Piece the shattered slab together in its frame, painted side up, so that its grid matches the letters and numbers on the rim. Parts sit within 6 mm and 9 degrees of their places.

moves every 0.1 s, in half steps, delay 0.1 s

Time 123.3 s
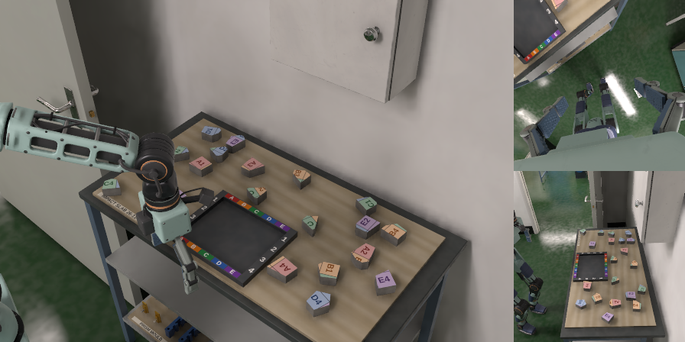C540 R453730452499600500554500416138e369636445

hold
B504501503
B513503510
B526507520
B538510529
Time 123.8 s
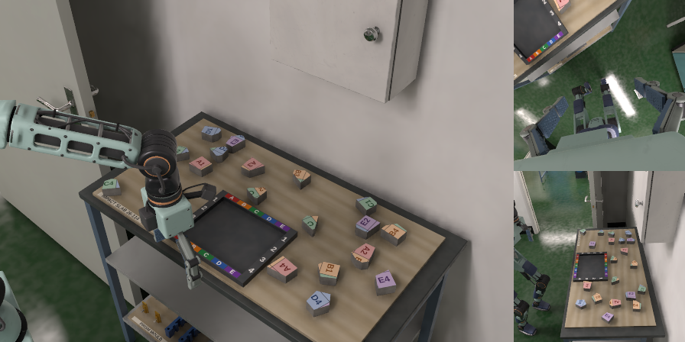C540 R456730459500600500556500417138e373636449

B547513537
B554515543
B559516546
B560517546
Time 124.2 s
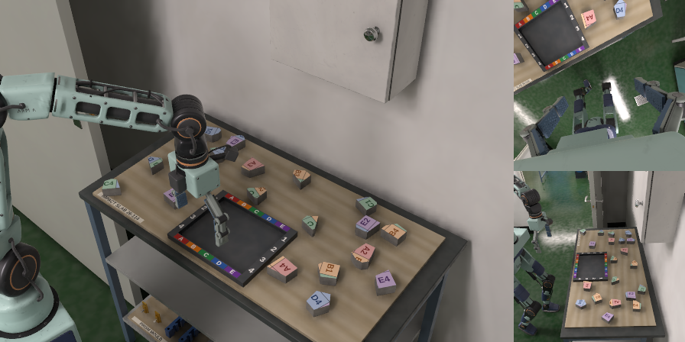C540 R467730490499600500566500425138e386636470

B558517545
B552515541
B544512535
B535509528
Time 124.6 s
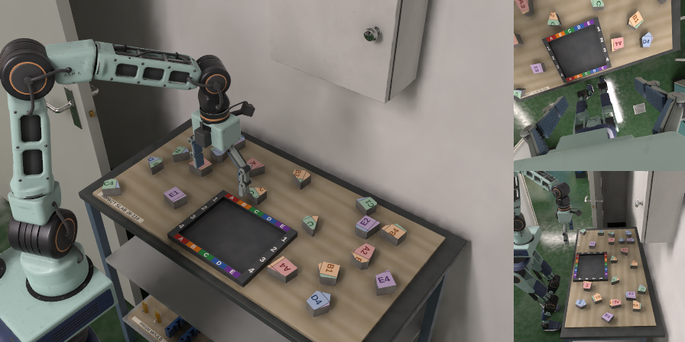C540 R475730524499600499575500434138e396637493

B522506518
B510503508
hold
hold
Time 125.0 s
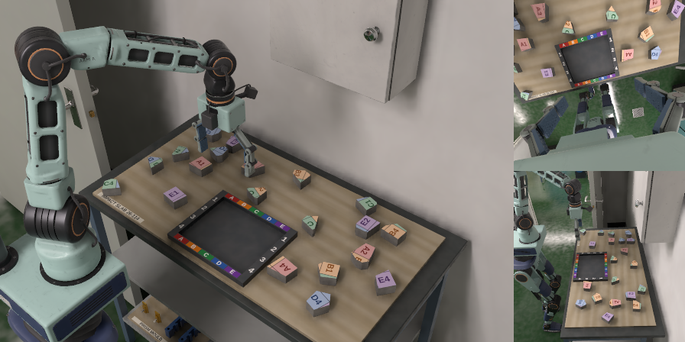C540 R476730532499600499577500437138e398637500

hold
hold
hold
hold
R512500497500502500460
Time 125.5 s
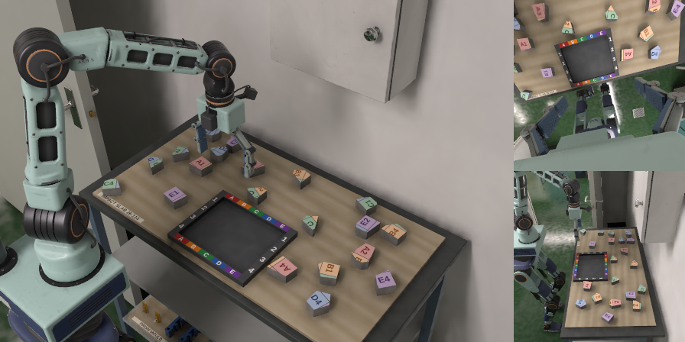C540 R475730532499600499577500436138e398636499

R528500491502504499460
R559500481503506498460
R588502471506510494460
R607512466506512494460
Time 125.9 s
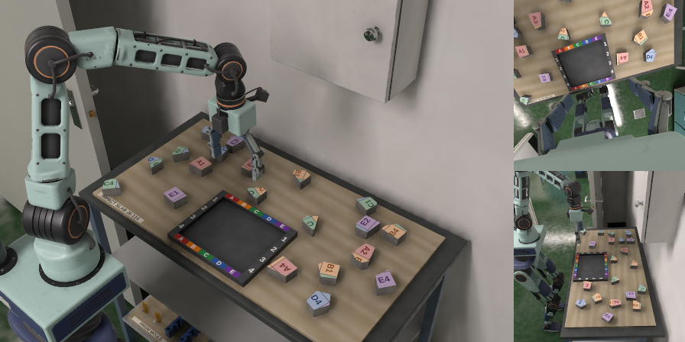C540 R488730528501600502574500433106e404639507

R613524464506512494460
R617548464506512491467
R615572463506512491500
R615586463506514491500
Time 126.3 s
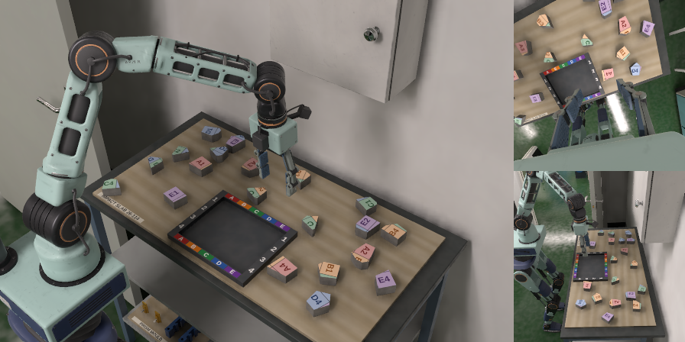C540 R513740520505600506567501426065e424649517

R613590464506514491500e599566517
R613592464505512490500e598574508
R616592465505512490500e597580494
R616592465507514488500e593584482
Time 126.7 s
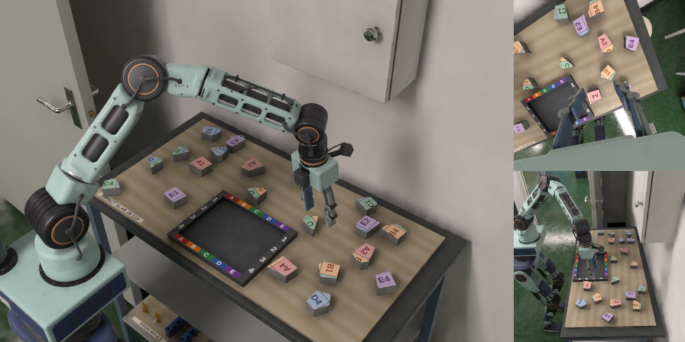C540 R537760513511599509560501420064e446666518

R614590466507514488500
R612590467505514490500
R612590467505512490500
R603582471505512490500
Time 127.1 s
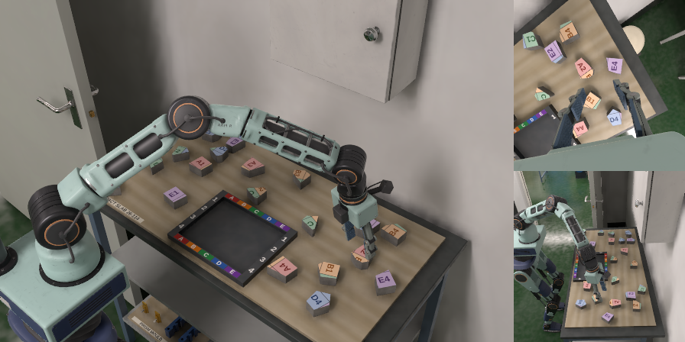C540 R562780505517598511552501415064e466689510

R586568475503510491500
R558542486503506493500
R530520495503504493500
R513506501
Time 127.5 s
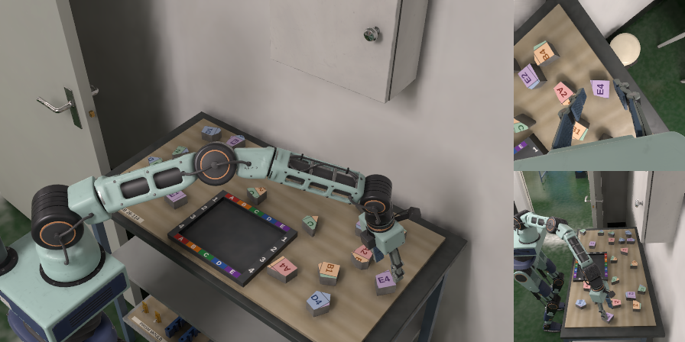C540 R575791501522597512547501412064e474705501

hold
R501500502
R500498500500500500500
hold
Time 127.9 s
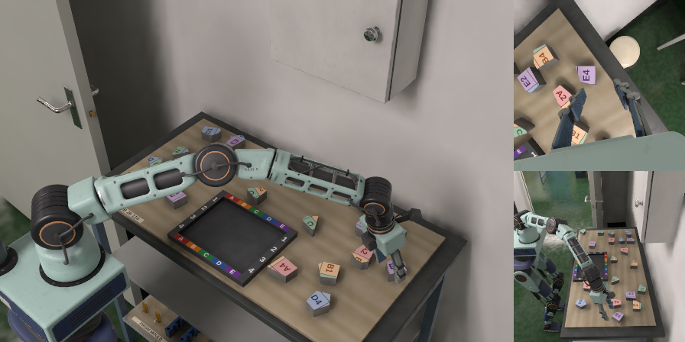C540 R575791501523597513547500412064e474705501

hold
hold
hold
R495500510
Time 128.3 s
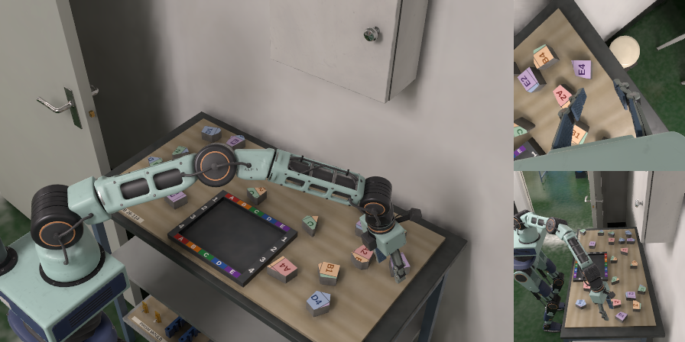C540 R575791501523597512547500412064e474705501

R485500524498500501500
R466500553496500505500
R449498579495500508500e470470572
R438498595495500508500
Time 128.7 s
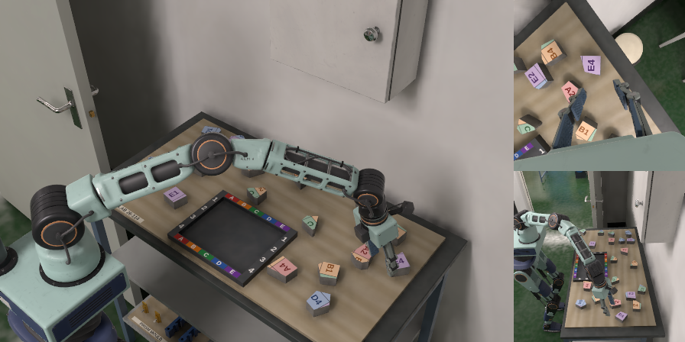C540 R568791512520597511547500412064e470700511

R433500599495502508500
R433500599497502509500
R434500600497500509500
R435500598495500510500
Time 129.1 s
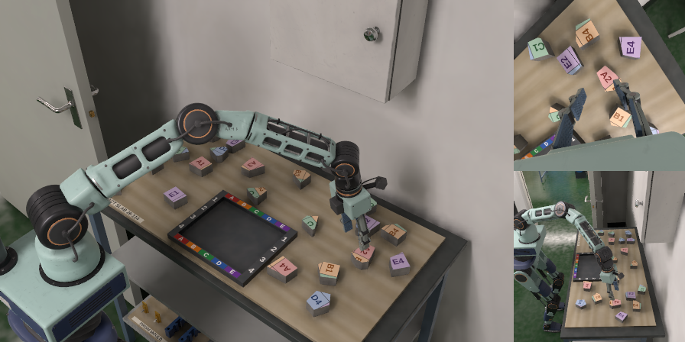C540 R554791534515599508547500411064e460693527

R434500596495500510500e460498560
R441502589495500508500
R451504575497500507500
R468504547
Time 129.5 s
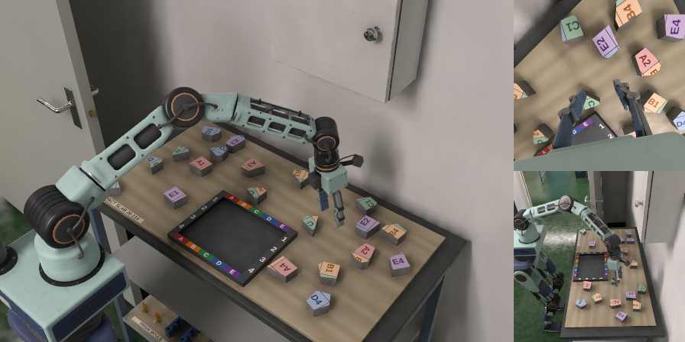C540 R541791553509600504546499411064e452693538

R484502523
R494500509
hold
hold
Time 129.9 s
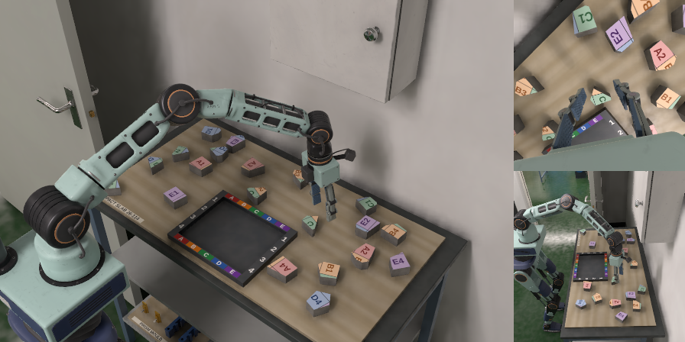C540 R539791556508600504546500411064e451693540

hold
hold
hold
B499497500
B499493500
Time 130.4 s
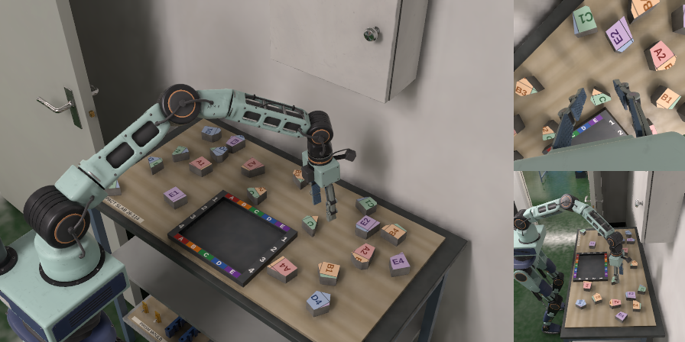C540 R539791556508600504546500411064e451693539

B500488500
B501484500
B501480500
B500476500
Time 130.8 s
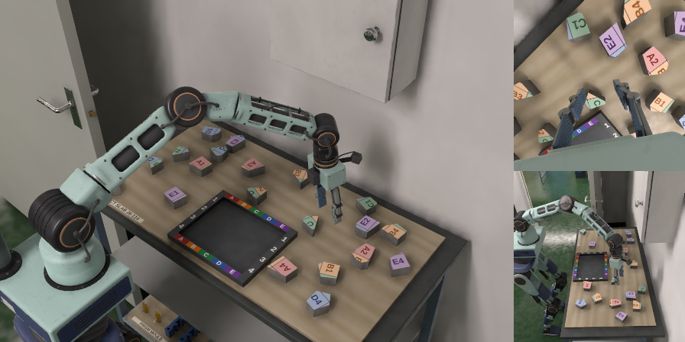C540 R544791552508600504546500411064e456693535

B500472501
B500469501
R500502500 B500467501
B500465500
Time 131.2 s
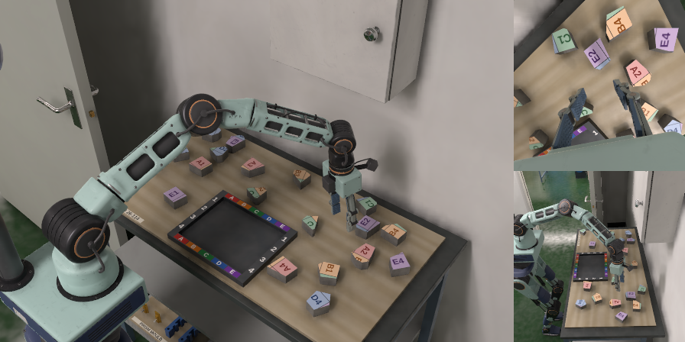C540 R554791543508600504546500411064e466693527

B500464500
B501463500
B501463501
B500464501
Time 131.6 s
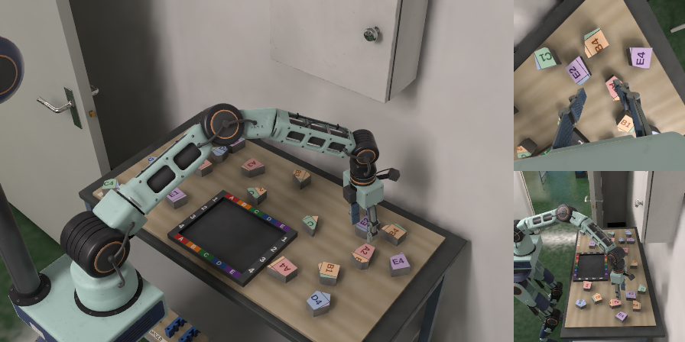C540 R567791533508600504547500411064e479693517

B500465501
B500467500
B500469500
B500472500
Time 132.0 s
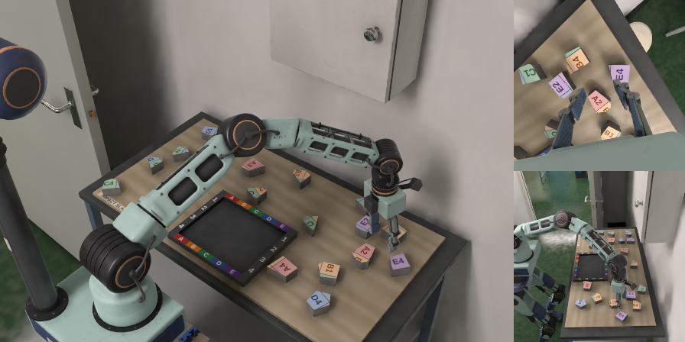C540 R578791524508600504547500412064e490693507

B501476501
B501480501
B500484500
B500488500
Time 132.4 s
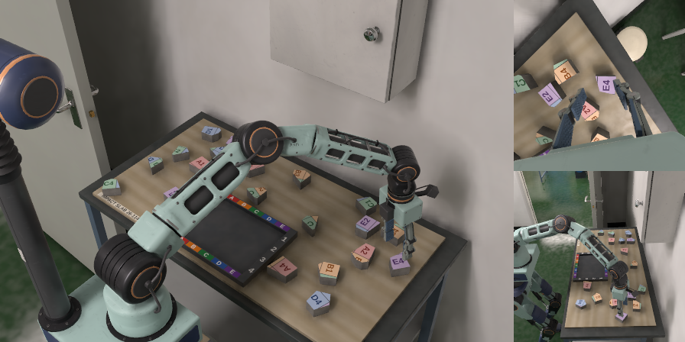C540 R585791519508600504547500412064e498693502

B500493500
hold
hold
hold
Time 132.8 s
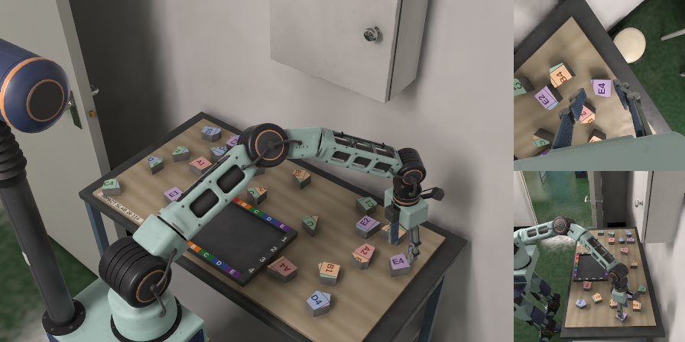C540 R586791518508600504547500412064e499693501

R501506497
R502512496
R503516493
R503518493
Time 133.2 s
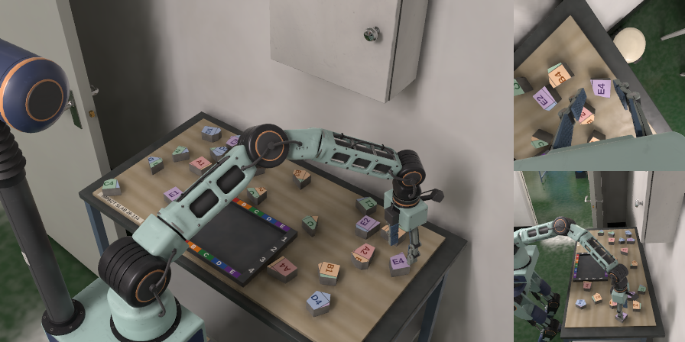C540 R587793517508600504547500412064e499694500

R501520494
R501522497
R500524500
R500526500
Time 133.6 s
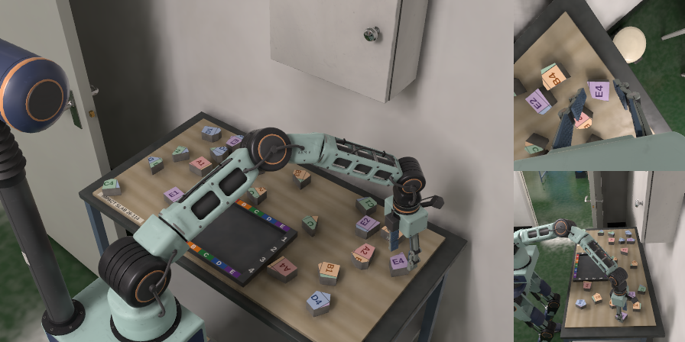C540 R587798516508600504547500412064e501696500

R500522500
R500518500500502500480
hold
R500504500500500500500
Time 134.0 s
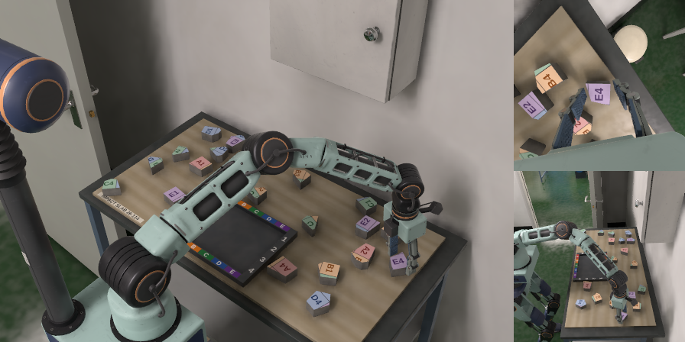C540 R587802516508600504546500411054e501698500

hold
hold
hold
R500492500500500500494
R500478500
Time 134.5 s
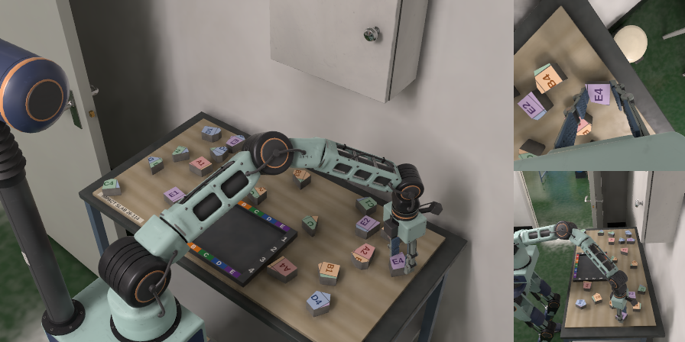C540 R587802516508600504546500411049e501698501

R498452501
R490438499500502500500
R460448500500510500500
R427470502501518502500e438442529
